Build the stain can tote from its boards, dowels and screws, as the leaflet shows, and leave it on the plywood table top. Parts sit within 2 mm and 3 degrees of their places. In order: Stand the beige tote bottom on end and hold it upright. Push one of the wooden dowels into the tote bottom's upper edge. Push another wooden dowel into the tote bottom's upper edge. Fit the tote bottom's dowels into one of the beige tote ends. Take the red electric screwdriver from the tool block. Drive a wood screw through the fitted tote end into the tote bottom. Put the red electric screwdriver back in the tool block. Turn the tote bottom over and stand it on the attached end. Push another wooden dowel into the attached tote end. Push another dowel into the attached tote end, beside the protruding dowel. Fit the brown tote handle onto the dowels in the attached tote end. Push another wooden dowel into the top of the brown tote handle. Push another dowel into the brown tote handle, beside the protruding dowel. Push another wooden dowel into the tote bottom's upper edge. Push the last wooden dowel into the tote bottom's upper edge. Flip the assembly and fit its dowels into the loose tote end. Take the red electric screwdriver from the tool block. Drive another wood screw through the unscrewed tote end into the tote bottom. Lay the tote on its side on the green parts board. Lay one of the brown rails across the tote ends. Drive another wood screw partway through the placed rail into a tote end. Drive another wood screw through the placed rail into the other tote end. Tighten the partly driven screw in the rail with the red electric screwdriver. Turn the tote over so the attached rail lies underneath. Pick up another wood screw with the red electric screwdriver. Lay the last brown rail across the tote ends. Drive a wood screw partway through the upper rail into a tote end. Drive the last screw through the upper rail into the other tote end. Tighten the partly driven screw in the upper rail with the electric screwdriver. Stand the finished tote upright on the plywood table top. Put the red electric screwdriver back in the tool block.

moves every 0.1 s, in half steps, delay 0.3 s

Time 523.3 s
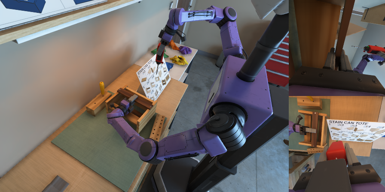C544 R531617462474596507527501596046e625568486 L500684427556501583501400501016e518654319

R527496622502520500500
R523496603500520500500
R514498567500514500500
R507498532
hold
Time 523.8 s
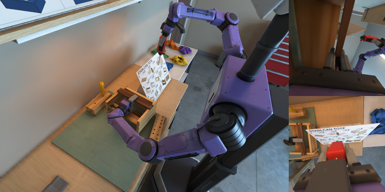C544 R537617491476596511541500591046e634575490 L500684427556501583501400501016e518654319

hold
hold
hold
hold
R502498498
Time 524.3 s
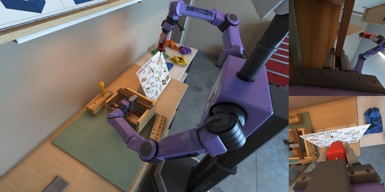C544 R539617500477596512547500588046e635576491 L500684427556501583501400501016e518655319

R505496497
hold
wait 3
L500468500
L500436500500500502500
L501404496498504508500
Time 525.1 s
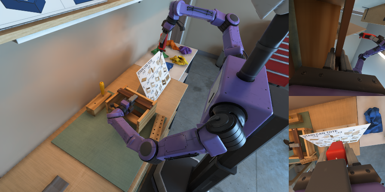C544 R539617500477596512547500588046e635577491 L500684427556501583501400501016e518655319

R503496497 L507396487495510515500
L512410472493516525500
L520430457489520530500
L524450444488522536500
L532464439486522538500
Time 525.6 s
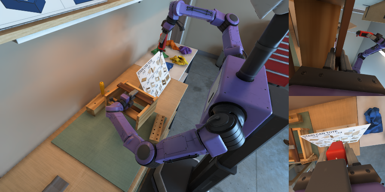C544 R539617500477597512547500588046e635577490 L500670426558507581506400504016e515651313

L540476439486522538500
L548484441486524538500
L553492446486524538500
L557496453486524538500
L559500462485524540500
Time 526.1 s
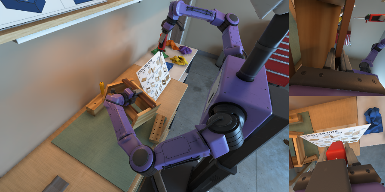C544 R539617500477597512547500588046e635576491 L506662415565532569533406512016e509639303

L564504469485524540500
L567506476485524540500
L569508482485524540500
L570510489485524540500
L573512495485524540500e487482532
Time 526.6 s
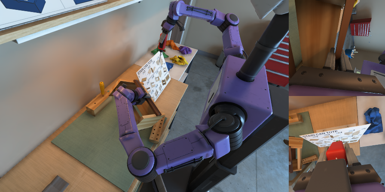C544 R539617500477597512547500588046e635576491 L519663406563557553560421514016e508631296

L573514502485522542500e486484546
L572514506485522542500e484478556
L574514510485522540500e483472570
L573514514485524540500e484468583
L570516515485524540500e488468592
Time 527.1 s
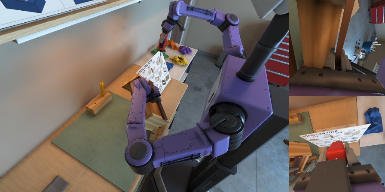C544 R539617500477596512547500588046e635576491 L535667405552579534581442510016e505626301

L566516516487524542500e494462601
L564518516487524540500e502462605
Re499506504 L561518513487524540500e509458608
L551518509487522540500e518456606
L543516507487522540500e523452603
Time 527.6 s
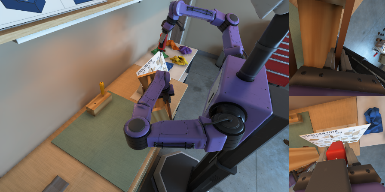C544 R539617500477596512547500588046e635576491 L550671408532593516595468500016e502620319

Re500500500 L530512502488520538500
L519506498488520534500e527458573
L507498497494512525500e519472545
L503498497501506516500
hold
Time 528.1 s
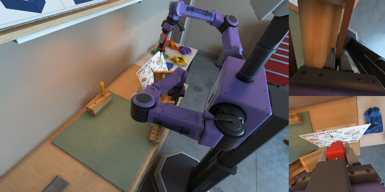C544 R539617500477597512547500588046e635578491 L560677410507600502599493485016e505612341

hold
hold
hold
hold
B500500493
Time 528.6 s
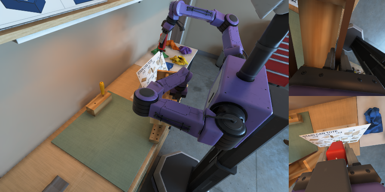C544 R539617500477596512547500588046e635577491 L561677410500600500598500481016e507609346

L500492498 B500500479
R504494499 L502490498 B500500461
R508494502 L504490501 B500500445
L505490503 B500500435
R510496502 B500500431
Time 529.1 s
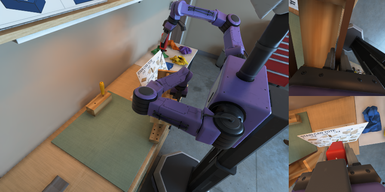C544 R543617502477597513550500587046e638577491 L562677412500600500598500478016e507609348

L502492500501500506500 B500500434
B500500443
B500500458
R495496493 B500500476
L495494497
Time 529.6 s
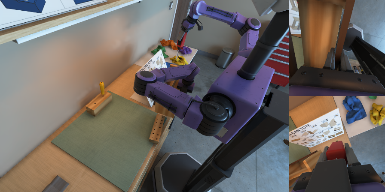C544 R578617516480596517568501573046e666578483 L576677424500600500590500456016e507609373

R493500494 L495496497
hold
hold
hold
hold
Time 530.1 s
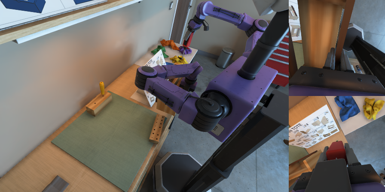C544 R587617518482596519572500569046e675577479 L579677426500600500587500451016e508609382

L502506521
L500522547505500507500
L500542574504498509500
L504554587508498512500
L503566589508498512500
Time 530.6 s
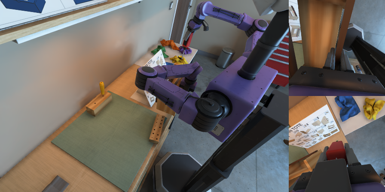C544 R587617517482596519572500569046e675577479 L579678427499600500587500451016e509609383

L503570580510500512500
L500568555
L501560533
L499550512
L500542502
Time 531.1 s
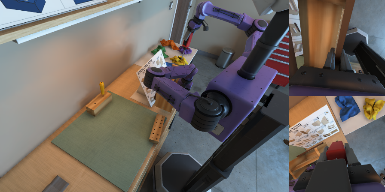C544 R587617518482596519572500569046e675577479 L579693445495600501587505452016e519615391

L500536500
L500534500
L500522500
hold
L500496498503500505500
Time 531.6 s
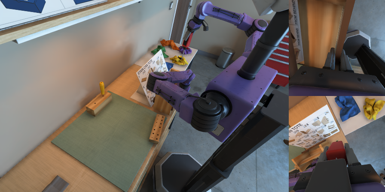C544 R587617518482596519572500569046e675577479 L579705448494600502587507452016e524622393

hold
hold
L498502498500500502520
hold
hold
L500500498
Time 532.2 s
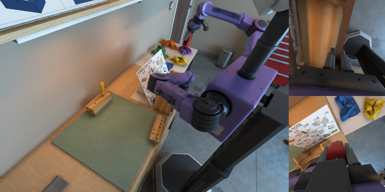C544 R587617518482596519572500569046e675577479 L579707448493600503587507452016e525624393

R499496494 L500500500502500500500
R500494471
R498494442
R498494414
R497496399 L501494496
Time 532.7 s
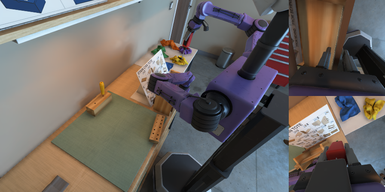C544 R587617517482596519572500569046e675577479 L579707448493600503587508452036e525624393

R497496403 L503468497
R497498418 L505438497
R499498447 L504414499
L507406497
L507402495
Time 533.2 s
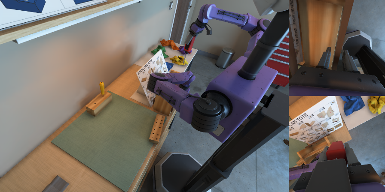C544 R586616499481596519572500569046e678576476 L579705448493600503587508452036e524624393

L507400495
L505398495
L504394493
L497390487
L487388483
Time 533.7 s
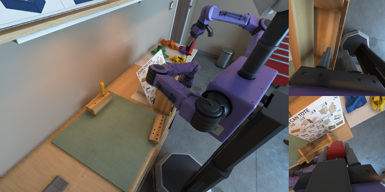C544 R586616494482596519572500569046e679575476 L581684447493600504587508452036e522612393

L482398480
L481416482e480460479
L486448487
L493474492
L498494498
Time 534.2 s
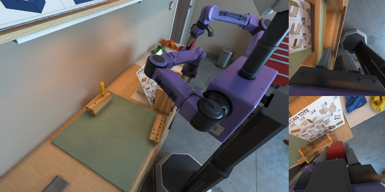C544 R586616494481596519572500569046e679575476 L579661444493600504587508452036e518599390

hold
hold
hold
hold
R498498498 L498500498
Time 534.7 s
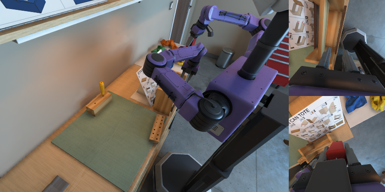C544 R586616494482596519572500569046e679575476 L578656443493600503587508452036e517596389

R498498498
hold
R498496498 L500500498
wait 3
B500500502
B500500508
B500500517
B500500528
R497494497 L497496497 B500500537
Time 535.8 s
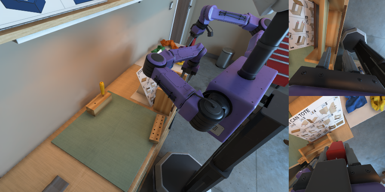C544 R586616494482596519572500569046e679575476 L578656443493600503587508452036e517596388

B500500546
B500500553
R498498498 L498500498500498500500 B500500561
R498498498 B500500567
L498500498 B500500573
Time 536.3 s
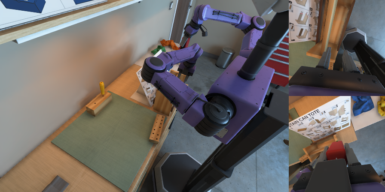C544 R572616490480596517565501576046e667574481 L570656438492600502592508461036e514596378

B500500578
R499496496 B500500582
B500500585
B500500586
B500500587
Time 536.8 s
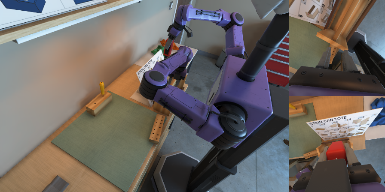C544 R543616476476596511545500590046e636574489 L552656425492600500599508485036e514596352

B500500587
B500500585
B500500582
B500500579
B500500575
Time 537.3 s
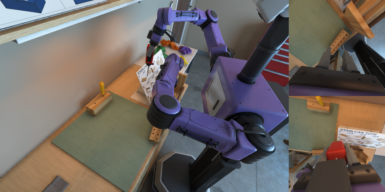C544 R512616447474596504515500599046e597574489 L537656402492600498598508516036e521596321

B500500568
B500500561
B500500554
B500500547
R502498502 B500500538
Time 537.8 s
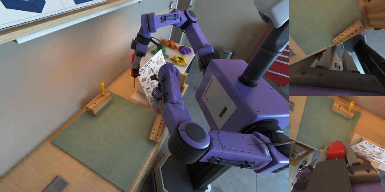C544 R493616415474596497488500599046e563574479 L529656378493600496590508542036e536596297

L502498502 B500500529
B500500519
R503498503 B500500509
R503500505e497510503 L502504502500502500500
hold
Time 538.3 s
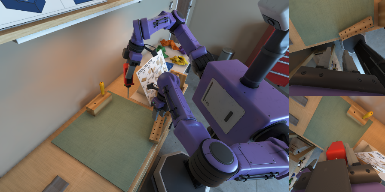C544 R486616395475596493473500596046e546574469 L528656364494600495583508556036e547596285

hold
hold
hold
R479508510500510500500
R456520523500520500500
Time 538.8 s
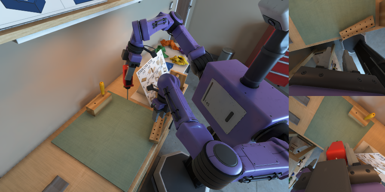C544 R486616394475596492471500596046e544575468 L528656363494600495582508556036e549596284

R428538538500530500500
R413548544500534500500
R403554551500536500500
R403554553500536502500e469512481
R404554555502536502500e466514478
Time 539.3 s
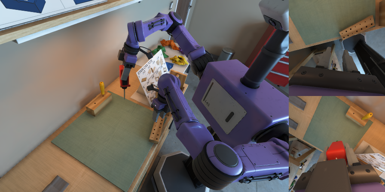C544 R480619397475597494480500598046e542576467 L528656363494600495582508556036e549596284

R404554555502534502500
R404554555502534500500
R404554555500536502500
R406552557500536502500
R406554557500538502500
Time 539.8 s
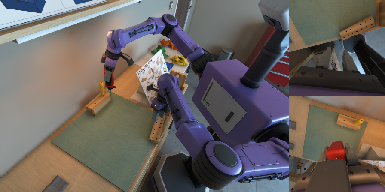C544 R458632408474597502507500600046e535578463 L528656363494600495582508556036e549596284

R410556558502538502500e450528446
R415562553502538502500e449538444
R438566540502532502500
R462566524500524502500
R485546511
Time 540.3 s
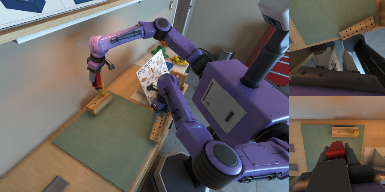C544 R438644420476597508534500594046e526581452 L528656363494600495582508556036e549596284

hold
hold
R502496498
hold
R500500498
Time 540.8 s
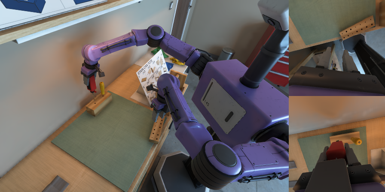C544 R429657426477597513548500588046e520587446 L527656363494600495582508556036e549596284

R500506498
R502514498
R502520500
R502522500
R502522500
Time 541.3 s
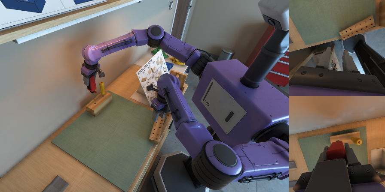C544 R429657426477596513548500588046e520588446 L527656363494600495582508556036e549596284

R502524498
R502532498
R502544500
R502554500e489528495
R502560500e491530496
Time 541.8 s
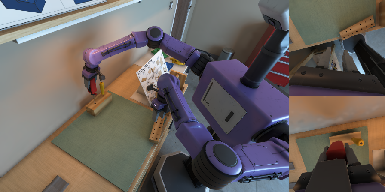C544 R429662426477596512548500588046e519589445 L527656363494600495582508556036e549596284

R500552498e489528494
R502540498
R502520498
R502506498
hold
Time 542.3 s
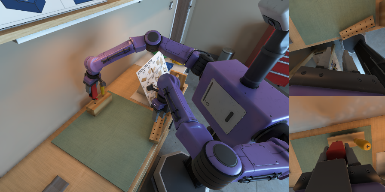C544 R429674426477597513548500587046e517594444 L527656363494600495582508556036e549596284

hold
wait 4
R500496498
hold
hold
R500498498500500500520
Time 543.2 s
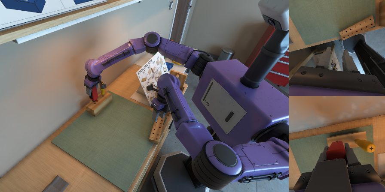C544 R429677426477596513548500588046e517596444 L528656363494600495582508556036e549596284

hold
hold
hold
hold
hold
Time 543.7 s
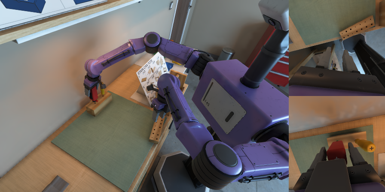C544 R429677425477596513548500588066e517596443 L528656363494600495582508556036e549596284

R502494500
R509470496
R516440493
R521418488
R523410489e522460523
R528408484
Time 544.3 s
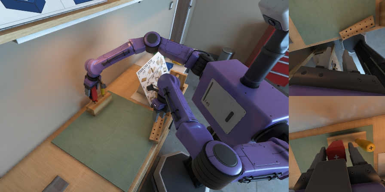C544 R429676425477596513548500588066e517595444 L528656363494600495582508556036e549596284

R535410481
R558422468
R579440456
R591458450
R584472455e531476527
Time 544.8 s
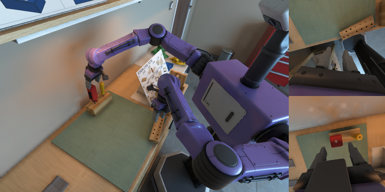C544 R434657423476596513548500588066e522585449 L528656363494600495582508556036e549596284

R555486471500502498500
R526496485
hold
hold
hold
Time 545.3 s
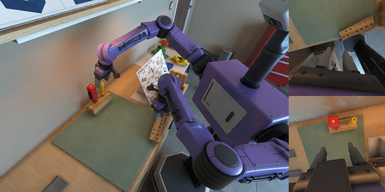C544 R451647414476596513548500588066e530578456 L528656363494600495582508556036e549596284

hold
hold
hold
hold
hold
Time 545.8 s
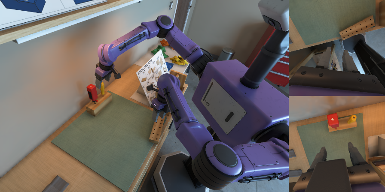C544 R451648413477596513549500587066e530578456 L528656363494600495582508556036e549596284

hold
hold
hold
hold
hold
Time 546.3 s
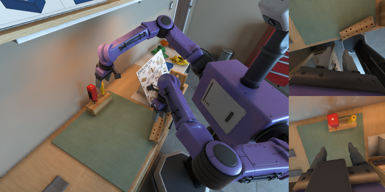C544 R451648413477596513549500587066e530578456 L528656363494600495582508556036e549596284

hold
hold
hold
hold
hold
